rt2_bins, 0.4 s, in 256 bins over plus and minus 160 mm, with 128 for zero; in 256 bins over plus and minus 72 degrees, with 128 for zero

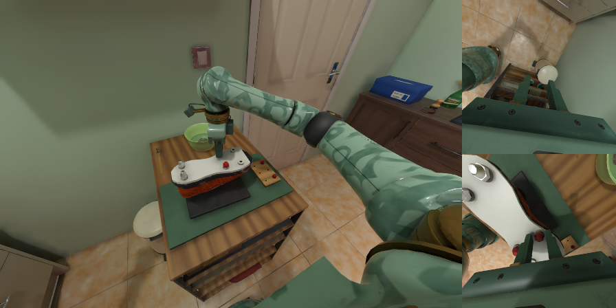R 518 -174 209, 0 1 -100, 89 -46 0, 26. L 475 413 262, 13 5 -99, 97 18 14, 34. Base. Head -26 43. Camera 151 -37 553, 66 -33 -68, -44 -90 0

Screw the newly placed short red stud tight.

0 128 128 128 127 128 198 195 128 128 128 128 128 128 177 128 128 128 128 128
